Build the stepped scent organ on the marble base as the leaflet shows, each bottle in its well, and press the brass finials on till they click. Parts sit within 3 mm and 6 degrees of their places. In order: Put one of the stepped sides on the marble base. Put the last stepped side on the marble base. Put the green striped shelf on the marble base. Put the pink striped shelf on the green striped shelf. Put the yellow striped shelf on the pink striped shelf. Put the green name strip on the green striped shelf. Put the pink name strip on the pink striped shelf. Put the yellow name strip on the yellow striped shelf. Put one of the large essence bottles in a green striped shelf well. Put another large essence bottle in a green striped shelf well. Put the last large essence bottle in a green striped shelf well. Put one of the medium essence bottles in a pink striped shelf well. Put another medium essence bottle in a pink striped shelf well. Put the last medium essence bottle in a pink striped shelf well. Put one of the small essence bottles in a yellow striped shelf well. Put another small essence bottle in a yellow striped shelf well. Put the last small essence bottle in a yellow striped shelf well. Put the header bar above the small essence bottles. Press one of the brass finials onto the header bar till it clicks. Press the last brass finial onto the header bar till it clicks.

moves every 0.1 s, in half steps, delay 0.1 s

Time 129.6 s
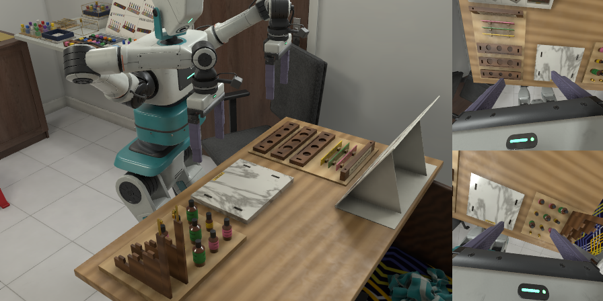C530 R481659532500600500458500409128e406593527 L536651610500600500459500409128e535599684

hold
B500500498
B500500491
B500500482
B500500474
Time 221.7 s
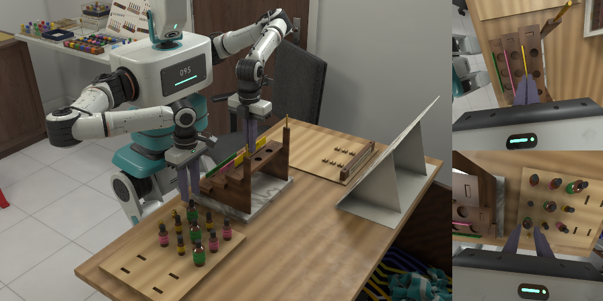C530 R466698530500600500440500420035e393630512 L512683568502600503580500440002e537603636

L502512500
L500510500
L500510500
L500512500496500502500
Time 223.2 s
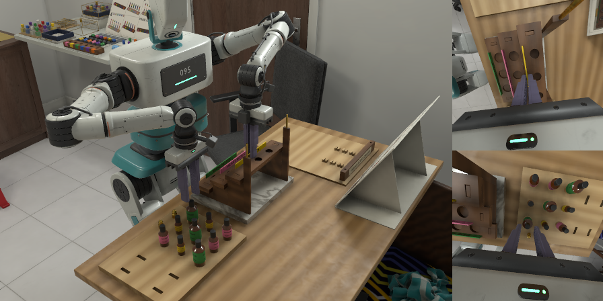C530 R466698530500600500440500420035e393630512 L512688569500600500580500440016e539605637

hold
hold
R500518500 L500484500500500500519
R500534500 L504470498e493484505
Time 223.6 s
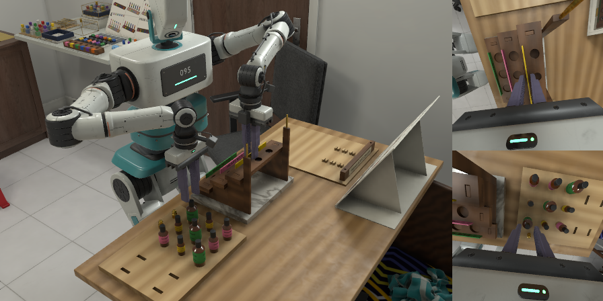C530 R466698530500600500440500420035e393630512 L512687569500600500580500440027e539605637

R500534500 L516470498
R500526500498500500466 L532480497
R500516500 L559492494
L577502492
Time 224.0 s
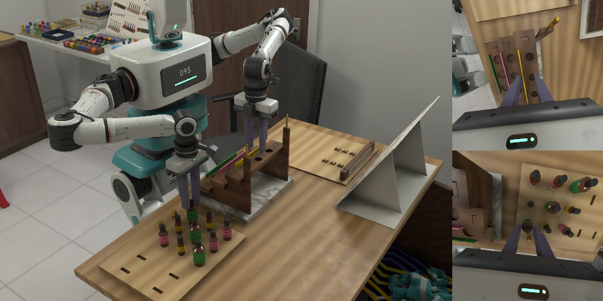C530 R466705530500600500440500420035e393632512 L517682568500600500580499440036e539603639

L591508492
R500500500 L598512491
L599514497e512520501
L598514505
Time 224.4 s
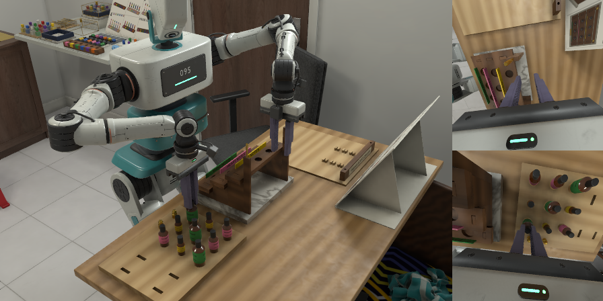C530 R466705530500600499440499420015e393632512 L538684566500600500580500440036e543609640

L592514526
L586516546
L583516555
L580520557e523508545
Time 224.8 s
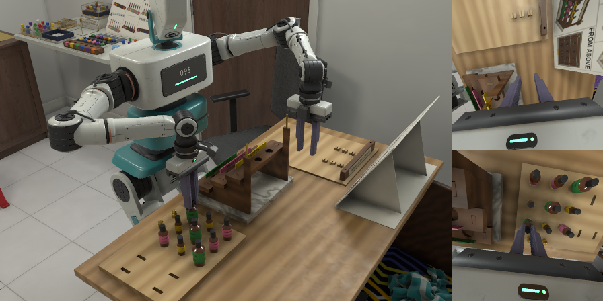C530 R466705530500600499440499420015e393632512 L558687573500600500580500440036e547613646

L577526555
L577530555
L576534557
L579532555
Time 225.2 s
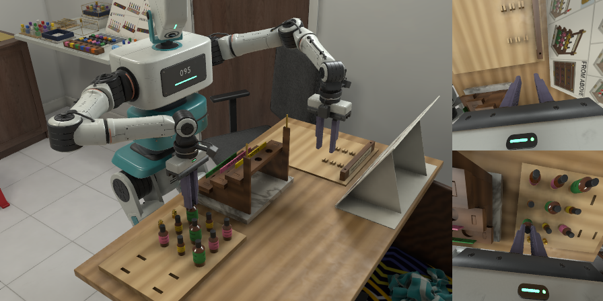C530 R466705530500600499440500420015e393632512 L576693585500600500580500440036e553616655

L577532555502502500500
L577532555e508522519
L577534555e507520513
L577532553
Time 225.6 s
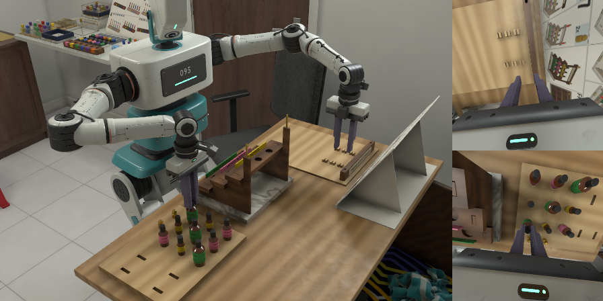C530 R466705530500600499440500420015e393632512 L593700597500600500579501439036e556622661

L565528545
L552526538
L537526526
L524526517
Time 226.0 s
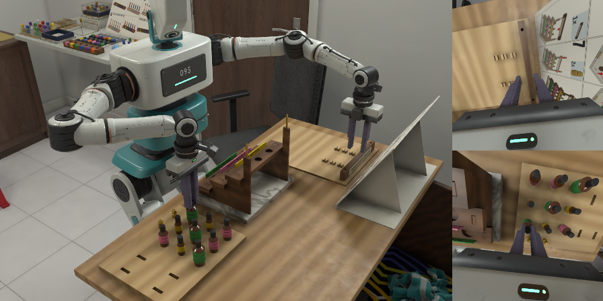C530 R466705530500600499440499420015e393632512 L607707607499600500579501439036e557629661

L513516507
hold
hold
hold
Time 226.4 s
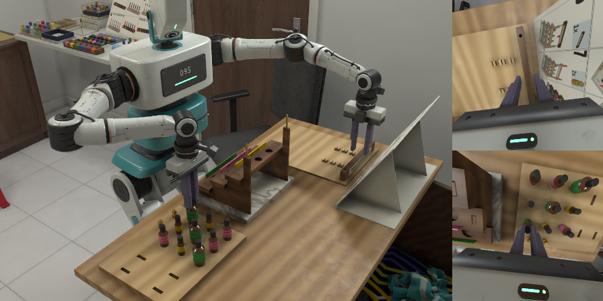C530 R466705530500600499440499420015e393632512 L609710608500600500579500439036e557631661

R501484508
R502466522
R505458549
R508456573502500500500e534470502
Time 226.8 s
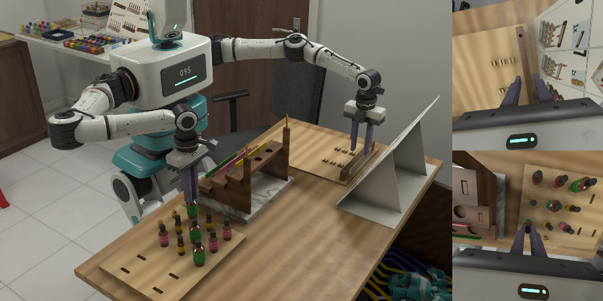C530 R466700533500600499440500420015e394631512 L609710608500600500579500439036e557631661

R509452585
R510452590
R517460582
R528470573
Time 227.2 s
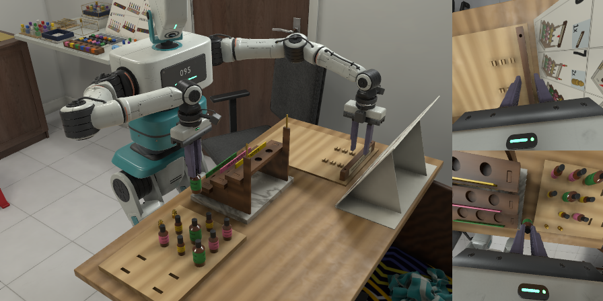C530 R469690552500600499440500420015e403624513 L609710608500600501579500439036e557631661

R547476571
R560478575e595470528
R566482578
R566484578
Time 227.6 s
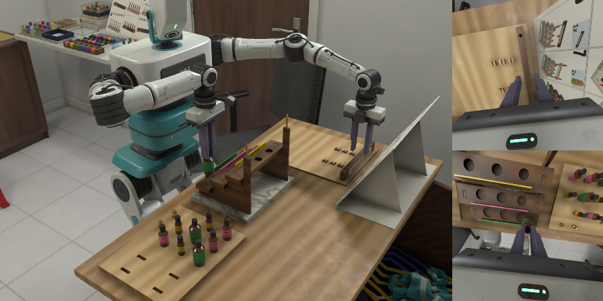C530 R480685568499600500440499420015e422618517 L609710608500600501579500439036e557631661

R568484578
R568484578
R564486575e576482561
R557490569
